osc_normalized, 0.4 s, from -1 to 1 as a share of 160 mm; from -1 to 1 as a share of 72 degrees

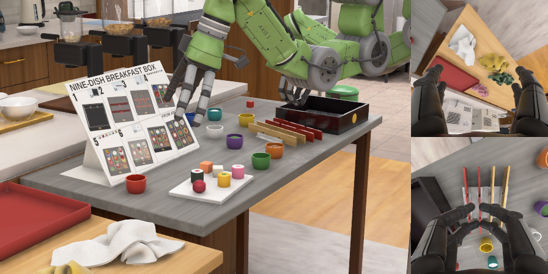R 457 -281 123, 0 0 -100, 33 94 0, 6, tips 18 -15 144, 18 7 143, -18 7 143, -18 -7 143. L 254 633 322, 27 26 -93, -69 72 0, 126, tips 18 74 147, 18 -74 147, -18 -74 147, -18 74 147. Base. Camera -494 1686 642, 53 -80 -28, -84 -55 0

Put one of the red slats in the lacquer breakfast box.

[0.030, -0.008, -0.084, 0.000, 0.000, 0.000, 0.77, 0.000, 0.003, 0.008, 0.000, 0.014, 0.008, 0.000, 0.015, 0.008, 0.000, -0.015, 0.008, 0.000, 0.000, 0.000, 0.000, 0.000, 0.000, -1.00, 0.000, 0.000, 0.000, 0.000, 0.000, 0.000, 0.000, 0.000, 0.000, 0.000, 0.000, 0.000, 0.000, 0.000, 0.000]
